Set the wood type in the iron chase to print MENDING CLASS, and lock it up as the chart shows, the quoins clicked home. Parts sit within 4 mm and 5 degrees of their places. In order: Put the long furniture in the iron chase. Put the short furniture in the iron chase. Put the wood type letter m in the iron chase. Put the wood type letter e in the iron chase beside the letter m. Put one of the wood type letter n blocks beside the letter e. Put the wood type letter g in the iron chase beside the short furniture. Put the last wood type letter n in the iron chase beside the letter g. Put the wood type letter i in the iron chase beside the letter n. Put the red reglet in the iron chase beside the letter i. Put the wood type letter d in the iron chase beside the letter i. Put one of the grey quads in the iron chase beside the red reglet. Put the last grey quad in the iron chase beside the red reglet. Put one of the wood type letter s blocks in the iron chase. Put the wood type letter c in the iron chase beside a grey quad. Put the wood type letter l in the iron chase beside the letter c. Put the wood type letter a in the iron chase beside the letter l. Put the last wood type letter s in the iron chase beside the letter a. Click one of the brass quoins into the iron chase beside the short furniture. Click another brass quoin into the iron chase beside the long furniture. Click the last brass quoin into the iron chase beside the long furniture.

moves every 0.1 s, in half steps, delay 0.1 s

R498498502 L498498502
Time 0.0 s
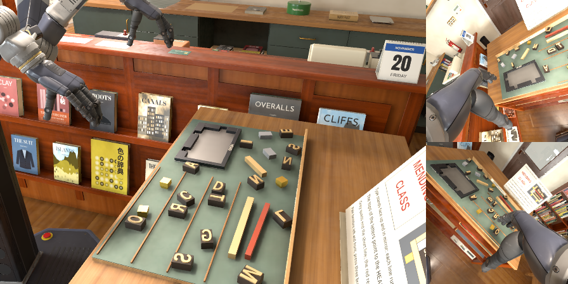C531 R423599440500600500600500499096t515488623i521606624m504606625r487607622l472604602e353610440 L456578524500600500400500500096t515512623i521394624m504394625r487393622l472396602e380578500

hold
L500500506502500498500
L504500514504500496500e506512512
L508500522504498496500e514520520
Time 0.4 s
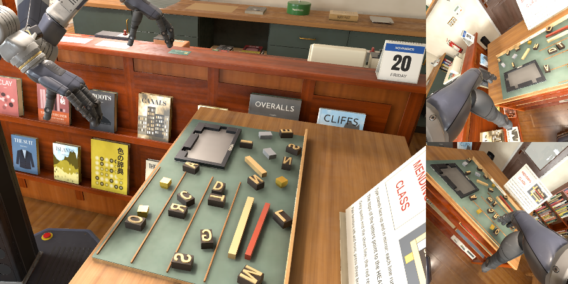C531 R423599440500600500600500499096t515488623i521606624m504606625r487607622l472604602e353610440 L457578525501600502400501501096t515512623i521394624m504394625r487393622l472396602e380579501

L510502528506498494500e516526526
L513504534510498492500e516532532
L515506540514500492500e519538542
L515508544514500492500e519542550
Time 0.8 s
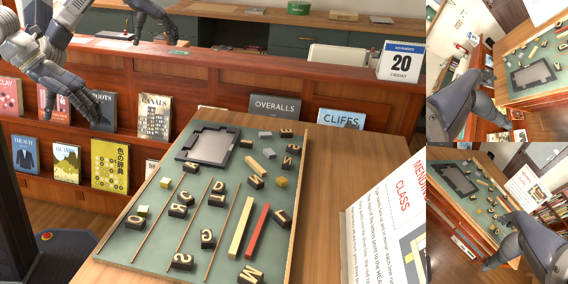C531 R423599440500600500600500499096t515488623i521606624m504606625r487607622l472604602e353610439 L460579532506599509400506500096t515512623i521394624m504394625r487393622l472396602e384586509

L513514548516500492500e515546558
L511520550518502494500e511550566
L505528552518502496500e505548576
L499536554518502500500e495550580
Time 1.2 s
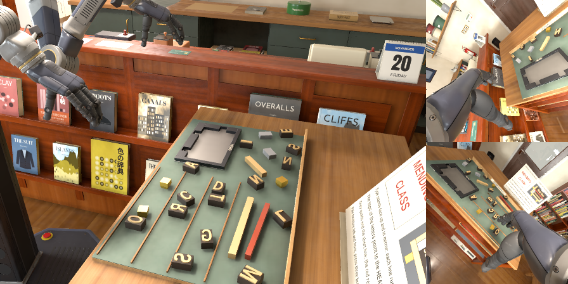C531 R423599440500600500600500499096t515488623i521606624m504606625r487607622l472604602e353610439 L463584543511597522401511502096t515512623i521394624m504394625r487393622l472396602e386597523

L493546556518504502500e485548582
L487556556518504506500e473546584
L477564556516502508500e461540585
L467572555512502512500e447536581
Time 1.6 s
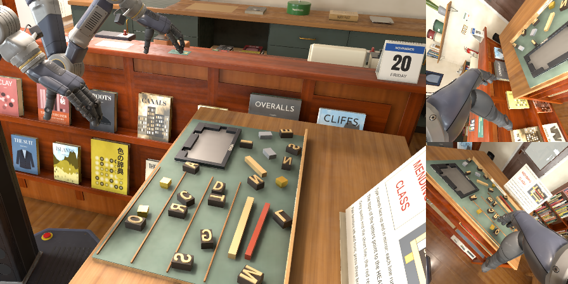C531 R423599440500600500600500499096t515488623i521606624m504606625r487607622l472604602e353610439 L461596556508593535400507505096t515512623i521394624m504394625r487393622l472396602e381607542

L455580555508500514500e437528575
L443586551506498516500e425522567
L433588545502498518500e417514557
L423588537496496520500e413506545
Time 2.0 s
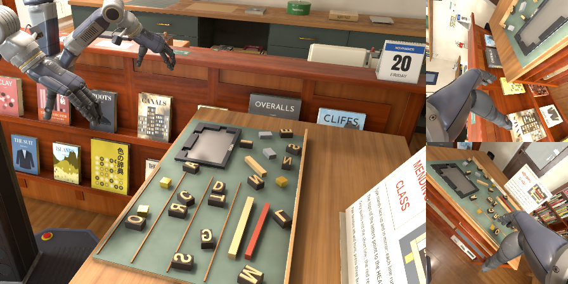C531 R423599440500600500600500499096t515488623i521606624m504606625r487607622l472604602e353610439 L449614567496592540400494505096t515512623i521394624m504394625r487393622l472396602e364612557

L412588527492494522500e409498533
L406584515490494522500e406490521
L400578502486494522500e406484509
L396572490482492522500e410478497
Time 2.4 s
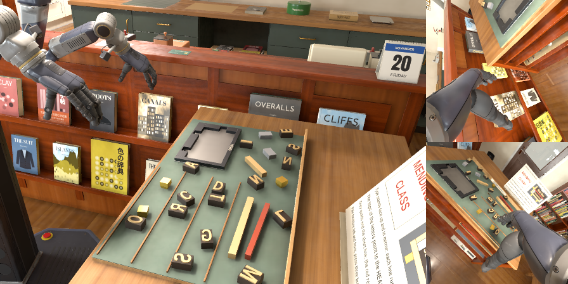C531 R423599440500600500600500499096t515488623i521606624m504606625r487607622l472604602e353610439 L428633570479592532403477502096t515512623i521394624m504394625r487393622l472396602e343610562

L396562478480490522500e414472485
R498500500 L399552468476488520500e422468477
L405544457474486520500e430466471
L411534449476486518500e437464467
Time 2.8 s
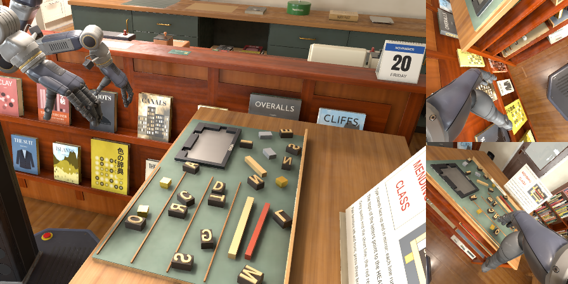C531 R423599440500600500600500499096t515488623i521606624m504606625r487607622l472604602e353610439 L405646563462592513408462499096t515512623i521394624m504394625r487393622l472396602e325603558

L421524447476488516500e443462465
L431518445476488514500e453464463
L441510445478486512500e461466463
L451504449478486510500e467470467
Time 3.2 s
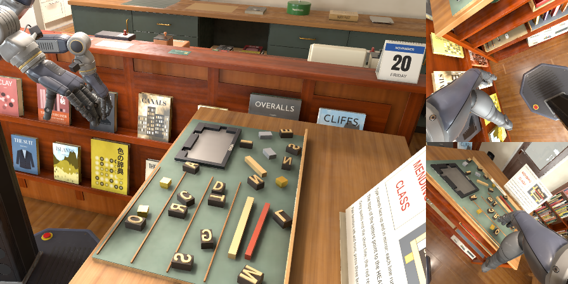C531 R423599440500600500600500499096t515488623i521606624m504606625r487607622l472604602e353610440 L389650550452587494413452497096t515512623i521394624m504394625r487393622l472396602e314595550

L461500455482490508500e476474470
L469500462486492506500e482478474
L478498472488492504500e486482480
L486498480492494502500e492488488
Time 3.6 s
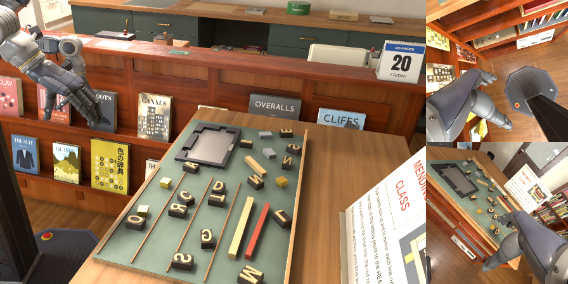C531 R423599440500600500600500499096t515488623i521606624m504606625r487607622l472604602e353610439 L382650540449583480415447497096t515512623i521394624m504394625r487393622l472396602e309590544

L492498490496498502500e496494494
hold
L500500502
hold
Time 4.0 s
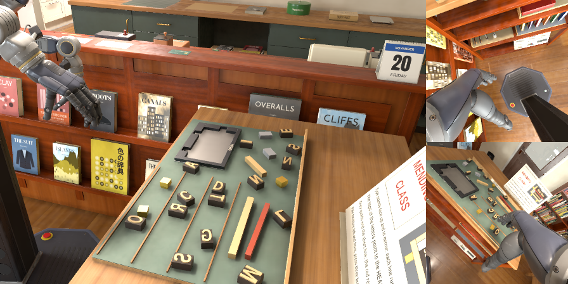C531 R423599440500600500600500499096t515488623i521606624m504606625r487607622l472604602e353610440 L381649539448583478416446497096t515512623i521394624m504394625r487393622l472396602e309589543

hold
B501500500
B508503499
B520507497
B532511496
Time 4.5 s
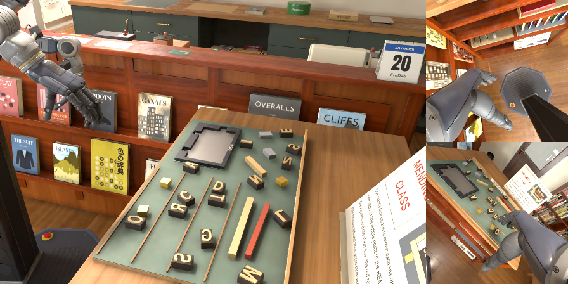C531 R424599440500600500600500499096t515488623i521606624m504606625r487607622l472604602e357610441 L382649539448583478416447497096t515512623i521394624m504394625r487393622l472396602e313589545

B542513495
B550516494
B555518493
B556519493
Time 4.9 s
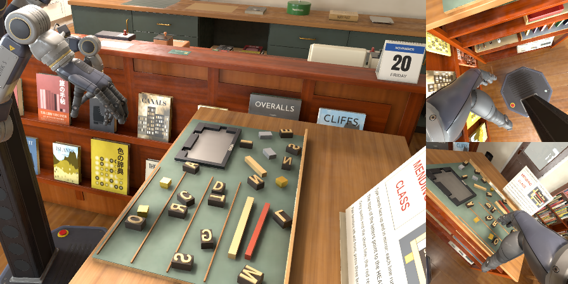C531 R444599446500600500600500498096t515488623i521606624m504606625r487607622l472604602e377610447 L404649545448583479416446498096t515512623i521394624m504394625r487393622l472396602e335589552

B555518493
B552517493
B546515494
B537512496
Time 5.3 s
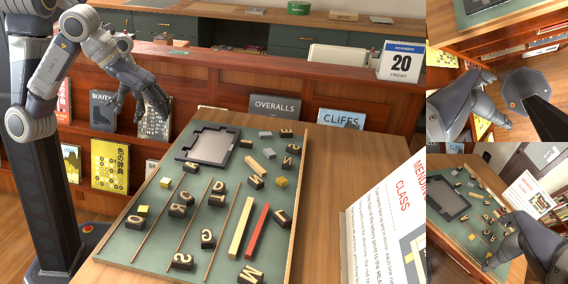C531 R466599451500600500600500495096t515488623i521606624m504606625r487607622l472604602e398610454 L429649552447582480416446500096t515512623i521394624m504394625r487393622l472396602e359589560

B527508497
B515505498
hold
hold
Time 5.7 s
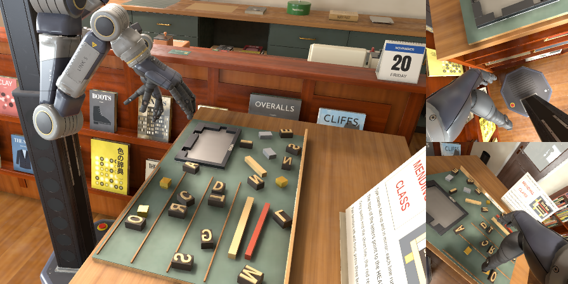C531 R477599453499600500600501495096t515488623i521606624m504606625r487607622l472604602e406610456 L440649554447582481416446501096t515512623i521394624m504394625r487393622l472396602e366588562

hold
hold
hold
hold
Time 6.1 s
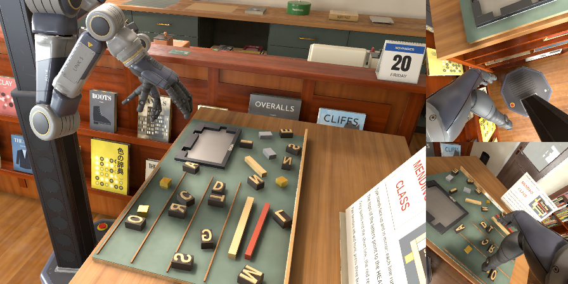C531 R475599453500600500600500494096t515488623i521606624m504606625r487607622l472604602e406610456 L438649554447583481416446501096t515512623i521394624m504394625r487393622l472396602e366589562

hold
hold
hold
R498502500e500504500 L498504500
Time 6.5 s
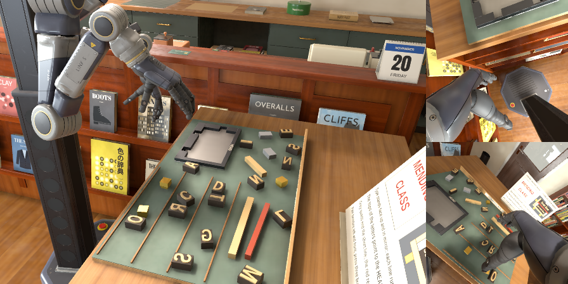C531 R476599453500600500600500495096t515488623i521606624m504606625r487607622l472604602e406610456 L439649554447583481416446501096t515512623i521394624m504394625r487393622l472396602e367589562

R500516502e500516500 L500516500e500516500
R500532502e500532502 L500532502e500532500
R498544502e500544516 L500544502e500540500
R498550500e500548530 L498548500e500542500
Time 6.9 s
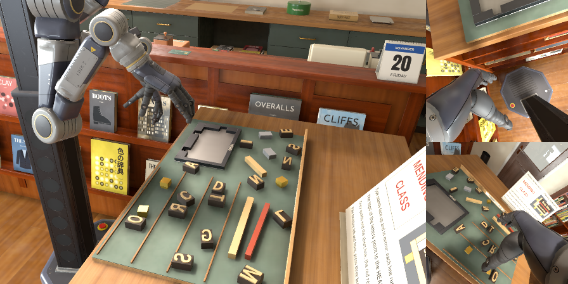C531 R476604453500600500600500495096t515488623i521606624m504606625r487607622l472604602e406616458 L439655554447583481416446501096t515512623i521394624m504394625r487393622l472396602e367595562

R498546500e500546520 L498546500e500542500
R498536502e500538484 L498536502e500542500
R498520502e499526460 L500520502e500532500
L500506500
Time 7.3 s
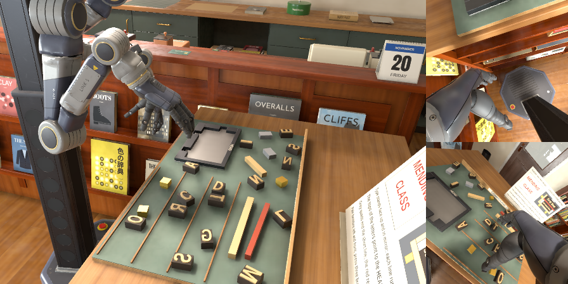C531 R475614453500600500600500495096t515488623i521606624m504606625r487607622l472604602e406625456 L438664554447582481416446501096t515512623i521394624m504394625r487393622l472396602e367604562

hold
hold
hold
hold
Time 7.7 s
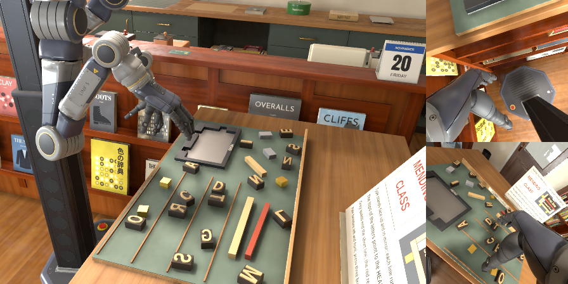C531 R475614453500600500600500495096t515488623i521606624m504606625r487607622l472604602e406625456 L438664554447583481416446501096t515512623i521394624m504394625r487393622l472396602e367604562

Rm500499500
Ri498500500m500485500r500492501l500499501
Ri496500500m500453485r500462496l502480507
Ri495500500m501444465r502437471l505448499
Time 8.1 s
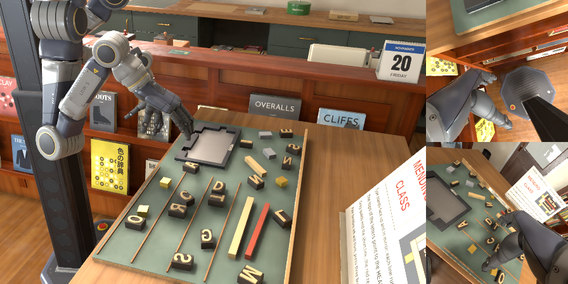C531 R475614453500600500600500494094t515488623i519606624m504588624r487595623l472600605e406625456 L439664554447583481416446501096t515512623i521394624m504394625r487393622l472396602e367604562

Rm502456453r502445450l507437472
Ri498500500m502481463r502471451l505457452
Rr501494471
Rl500500481
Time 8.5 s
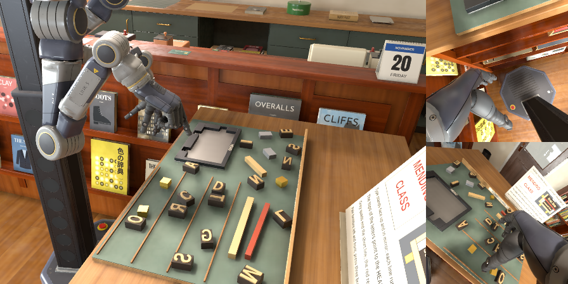C531 R475614453500600500600500494072t515488623i516605624m506544576r489540570l478538565e406625456 L439664554447583481416446501096t515512623i521394624m504394625r487393622l472396602e367604562

Rr501501497
R502502498t500508501i499492501m500500499l501500498
R508506494500502500500t500512501i499489501r500501499
R520514486t500513501i500488501e508504516
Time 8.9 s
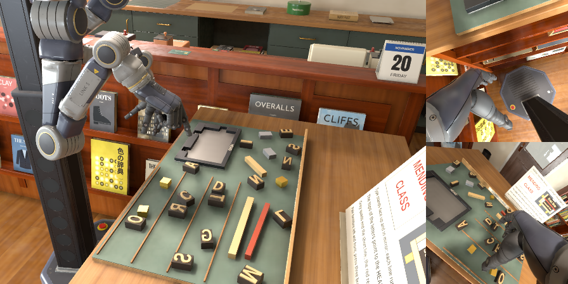C531 R476614452500600500600500494061t515495624i515598625m506544574r490540567l479539560e406625456 L439664554447583481416446501096t515512623i521394624m504394625r487393622l472396602e367604562

R532522476500504500500t500513500i500487500
R542528469500506498500t500513500i500487500
R543530465500506498500t500513500i500487500
R543530465500506498500t500513500i500487500
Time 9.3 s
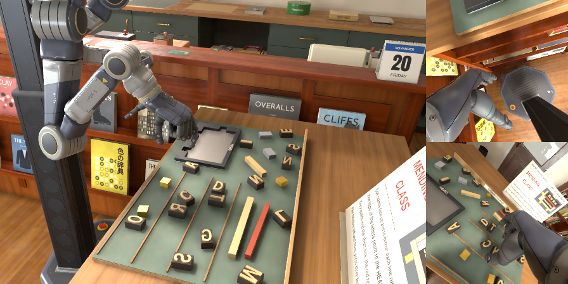C531 R485620446500600501600500491038t515510624i515582625m506544574r490541566l479539560e407625456 L439664554447583481416446501096t515512623i521394624m504394625r487393622l472396602e367604562

R545530463498508498500t500511500i500488500
R545530465498508498500t500509500i500488500
R545530465500506498500t500508500i500495500
R545532465500506498500t500503500i500495500
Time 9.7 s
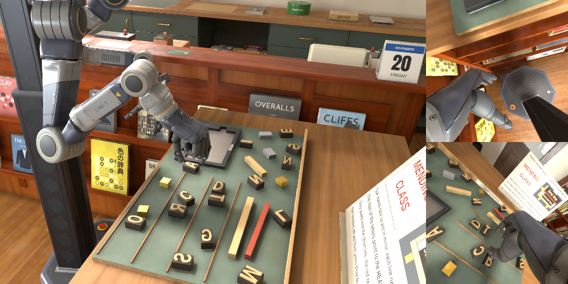C531 R495627438500600500599500485019t515522624i515569625m506543574r490541566l479539560e409623449 L439664554447583481416446501096t515512623i521394624m504394625r487393622l472396602e367604562

R543532467498506498500t500507498i501491498m500500499r500500499l500500499
R543530465498506498500t500502500i500498500m500500501r500499500
R545530465500506496500t501508498i501492498m500500499r500500499e513488468
R545530467500506496500t501519495i502483494m500500497r500500497l500500498
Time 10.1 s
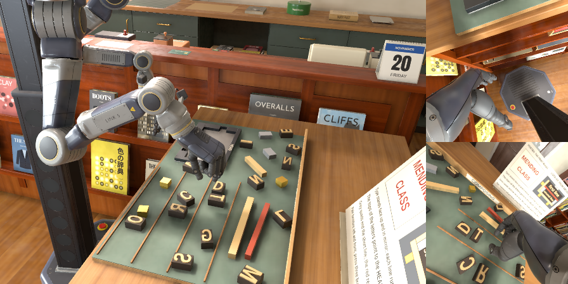C531 R505635430501600500598499481012t515527624i516564625m506543574r490540566l479539559e412621442 L439664554447583481416446501096t515512623i521394624m504394625r487393622l472396602e367604562

R543530467500508498500t500501500i500498500m500501500r500501500l501500500
R543530467498508498500t499494502i499508502m500500502r500500501l500500501
R543530465498506498500i498514504m500500502
R543528465500506498500m500500501
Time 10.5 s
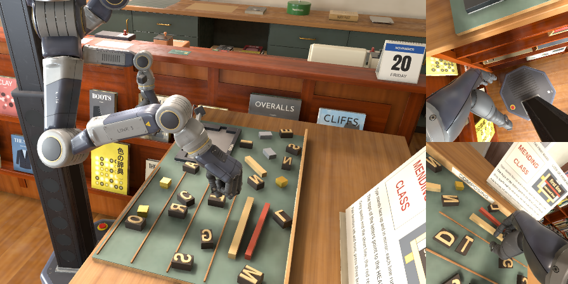C531 R516642422502600500597498476011t515528624i516564625m506544574r490540566l479539560e417618436 L439664554447583481416446501096t515512623i521394624m504394625r487393622l472396602e367604562

R543528467500506498500
R536524473498504498500
R522514484498504498500
R510506494
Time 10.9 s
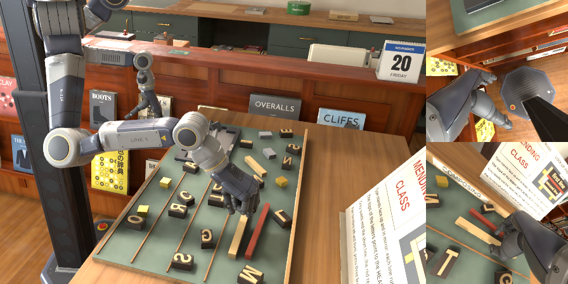C531 R524647416502600499596498473014t515526624i515567625m506544574r490540566l478539560e422615433 L439664554447583481416446501096t515512623i521394624m504394625r487393622l472396602e367604562

hold
R498498502
hold
hold
hold
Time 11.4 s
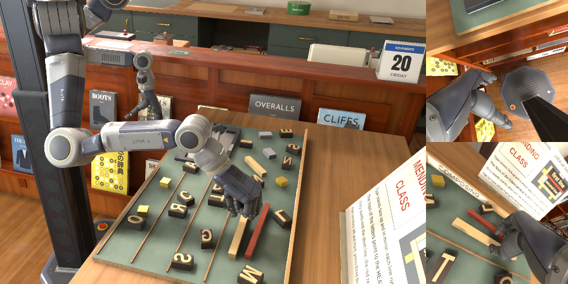C531 R524648415503600499596497472014t515526624i515567625m506544574r490540566l478539560e422615432 L439664554447583481416446501096t515512623i521394624m504394625r487393622l472396602e367604562

hold
R496496504
hold
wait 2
R498514500
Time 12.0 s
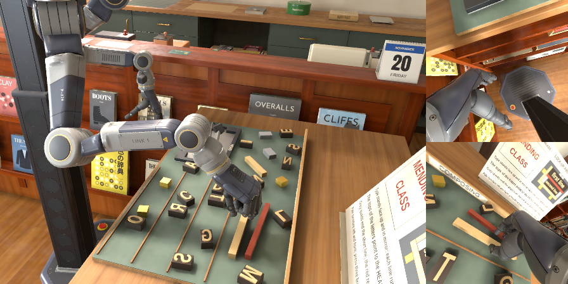C531 R524647415503600499596497472014t515526624i515567625m506544574r490540566l478539560e422615433 L439664554447583481416446501096t515512623i521394624m504394625r487393622l472396602e367604562

R500528500
R500526502
R498518502
R498510502
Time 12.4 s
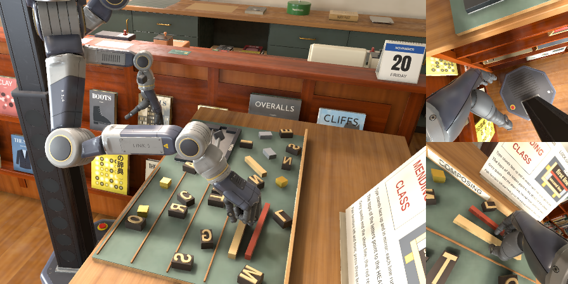C531 R524653415502600499596497472014t515526624i515567625m506544574r490540566l478539560e422616434 L439664554447583481416446501096t515512623i521394624m504394625r487393622l472396602e367604562

hold
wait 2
Rt500506500i500496500
hold
Rt500506500i500495500
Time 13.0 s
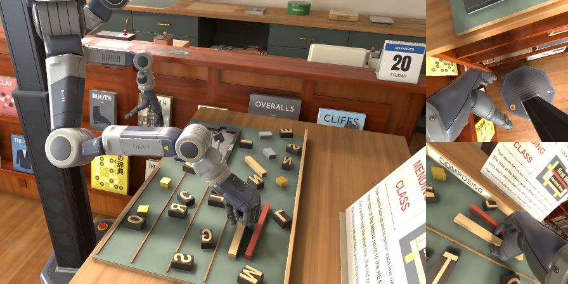C531 R524654415503600499596497472011t515529624i515565625m506544574r490540566l478539560e422616435 L439664554447583481416446501096t515512623i521394624m504394625r487393622l472396602e367604562

Rt500505500i500495500
Rt500505500i500495500
Rt500502499i500498499
Rt501506498i501494498m500500498r500500499l500500499
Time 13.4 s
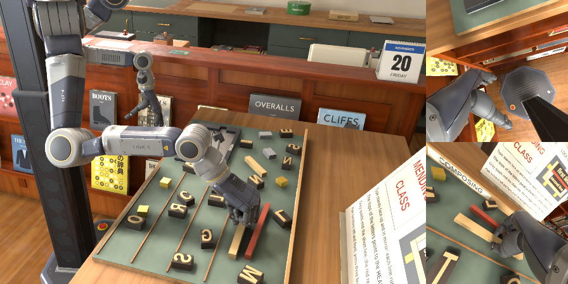C531 R524653415503600499596497472005t515533625i515562626m506544574r490540566l478539560e422616435 L439664554447583481416446501096t515512623i521394624m504394625r487393622l472396602e367604562

Rt501510496i502490496m500500497r500500497l501500497
R498494502t501511496i502489496e496496492
R498486502t501511497m500500497r500500497
R498470500m500500497r500500497l501501497
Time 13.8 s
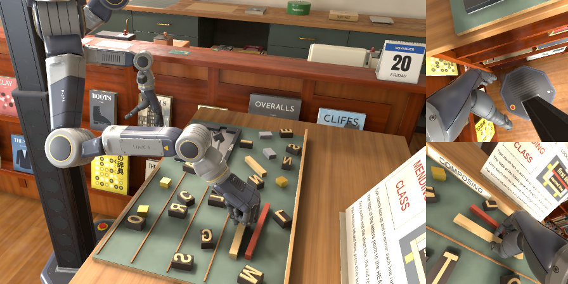C531 R524653415503600499596497472004t515533624i516560625m506544572r490540563l479539557e422616433 L439664554447583481416446501096t515512623i521394624m504394625r487393622l472396602e367604562

R498450502i501490497m500500497
R494446510m500500497r500500497
R490460524m500500497r500500497l500500498
R483474552500498500500
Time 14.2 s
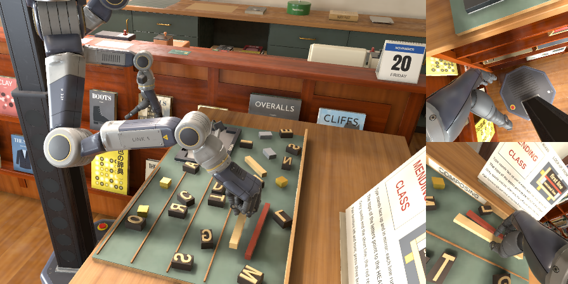C531 R523644417503600499596497472004t515534624i516561625m507544568r490540560l479540555e422615432 L439664554447583481416446501096t515512623i521394624m504394625r487393622l472396602e367604562

R471482584m500500497r500501497l500500498
R466486605e479526546
R462488615e479526550
R462492617m500501497r499501499l500501499e481524556
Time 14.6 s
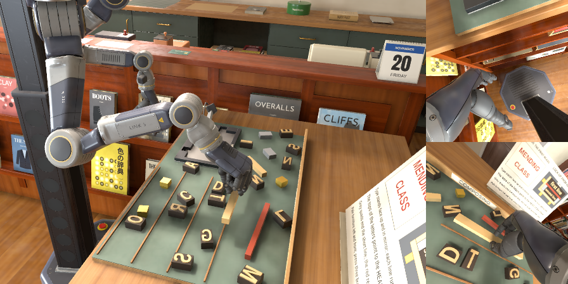C531 R518640435503600499596497473004t515534624i515561625m507544565r491541557l479540552e418620442 L439664554447583481416446501096t515512623i521394624m504394625r487393622l472396602e367604562

R462494617e483522560
R462496615e485520558
R464498615r500502499l500501499e485516556
R464498617e487512550
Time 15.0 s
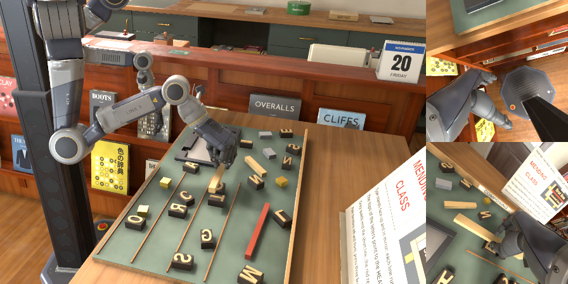C531 R510639461503600499596497473005t515534624i515561625m507545562r490542556l478541552e414625455 L439664554447583481416446501096t515512623i521394624m504394625r487393622l472396602e367604562

R462500617500498500500e489508540
R462504615
R462504613
R462506613
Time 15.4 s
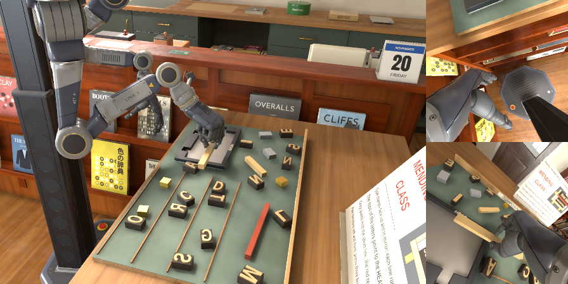C531 R502639486503600499596496473005t515534624i515561625m507545562r490543556l478542551e414626461 L439664554447583481416446501096t515512623i521394624m504394625r487393622l472396602e367604562

R464510609502498502500
R471512590
R479518562
R489516534
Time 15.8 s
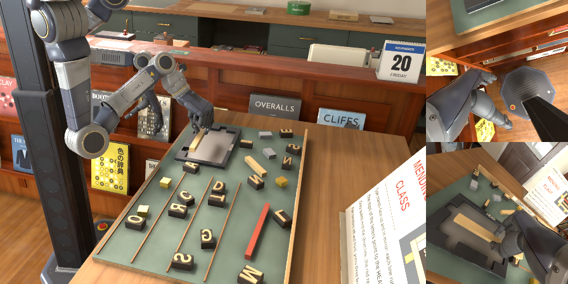C531 R495642508503600499597497474005t515534624i515561625m507545562r490543556l478542551e425625459 L439664554447583481416446501096t515512623i521394624m504394625r487393622l472396602e367604562

R494506512
hold
hold
hold
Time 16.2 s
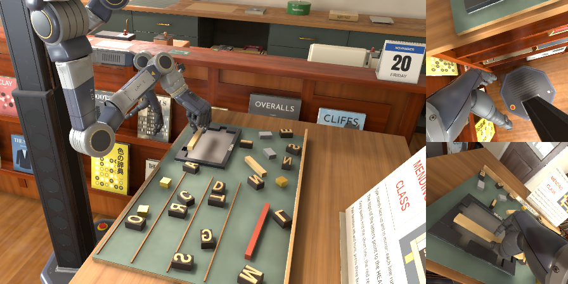C531 R494644511503600499597497474005t515534624i515561625m507545562r490543556l478542551e425625459 L439664554447583481416446501096t515512623i521394624m504394625r487393622l472396602e367604562

hold
hold
R500500500
hold
R498500498
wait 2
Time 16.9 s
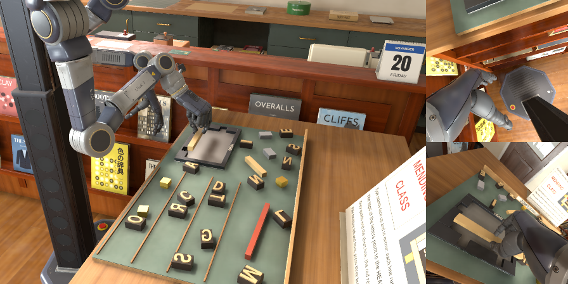C531 R494644510503600500597497474005t515534624i515561625m507545562r490543556l478542551e425625459 L439664554447583481416446501096t515512623i521394624m504394625r487393622l472396602e367604562

R498508500498500500500e498500498
R498518500e490500500
R498520500e484502502
R498516500
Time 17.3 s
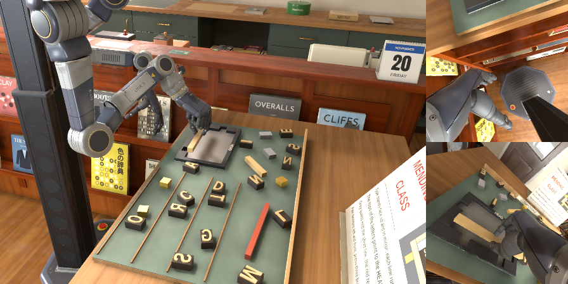C531 R494646510502600499597497474005t515534624i515561625m507545562r490543556l478542551e423625459 L439664554447583481416446501096t515512623i521394624m504394625r487393622l472396602e367604562

R498514500
R498514500
R498512500
R496508500
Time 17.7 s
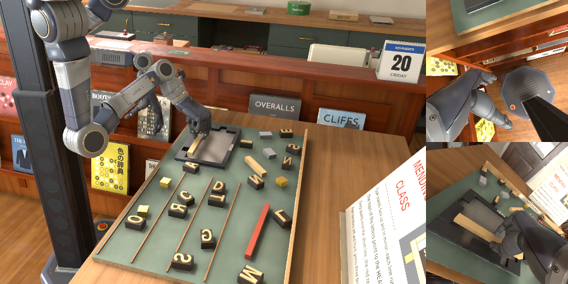C531 R494650510502600499597497474005t515534624i515561625m507545562r490543556l478542551e419625460 L439664554447583481416446501096t515512623i521394624m504394625r487393622l472396602e367604562

R490506502
R486504504
R490500502
hold
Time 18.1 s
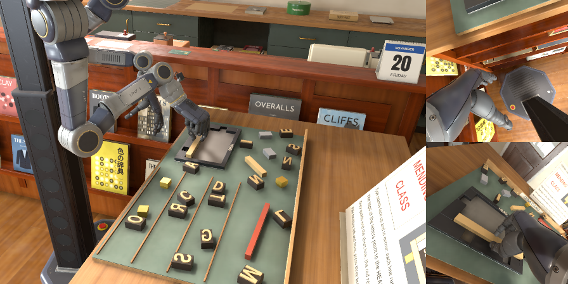C531 R492651511502600499597497474004t515534624i515561625m507545562r490543556l478542551e415626463 L439664554447583481416446501096t515512623i521394624m504394625r487393622l472396602e367604562

hold
R498500500t501508498i501492498
R498502500t500503499i500497499
Rt500499500i500501500
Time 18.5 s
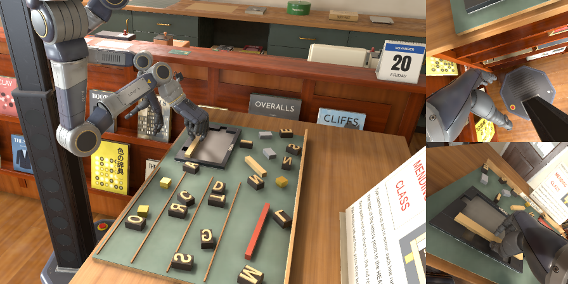C531 R492651511502600499597497474005t515534624i515561625m507545562r490543556l478542551e414626463 L439664554447583481416446501096t515512623i521394624m504394625r487393622l472396602e367604562

R498498500t500498500i500502500
R498486500t500496500i500503500
R502470498t500495500i500503500
R512466492498496500500t500495500m500499503r500498502l500499502
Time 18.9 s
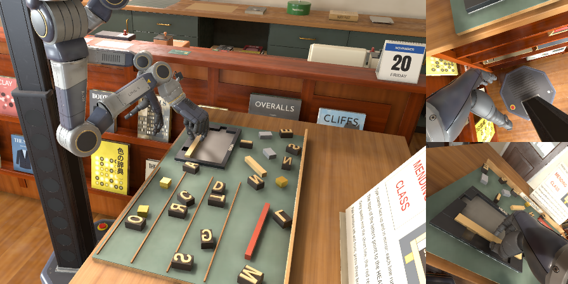C531 R492649511502600499597497474009t515531624i515564625m507545562r490543556l478542551e419626461 L439664554447583481416446501096t515512623i521394624m504394625r487393622l472396602e367604562

R526472482496488500500m500499504r500499504l500499503
R551480465492476500500m500499506r500498507l501498506
R575486449488464500500l500499504e547482451
R585492441486458500500m500498505r500500504l500500503
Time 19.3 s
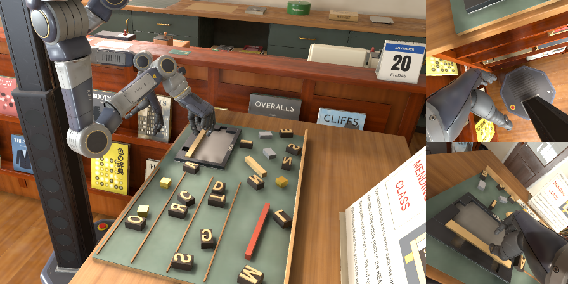C531 R501644505503600494599497488013t515527624i515566626m507544567r490541561l478540555e428623454 L439664554447583481416446501096t515512623i521394624m504394625r487393622l472396602e367604562

R589496437484458500500m500498504r500500502l500500502
R589498439484458498500m500499504r500500502
R587502439486458496500r500499503e541462443
R585506441488458494500r500500502l501500501e537458445
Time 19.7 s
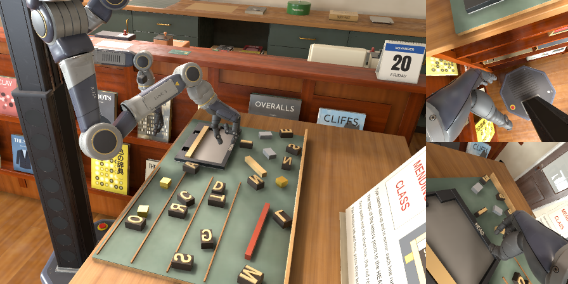C531 R521643491506598483598497520012t515527624i515566626m507542572r490541564l478540558e439615441 L439664554447583481416446501096t515512623i521394624m504394625r487393622l472396602e367604562

R579510445488462494500m499501501r500499501e533460453
R557516457492472494500m499501501
R536520473496482496500l500499501
R514514490m500501501
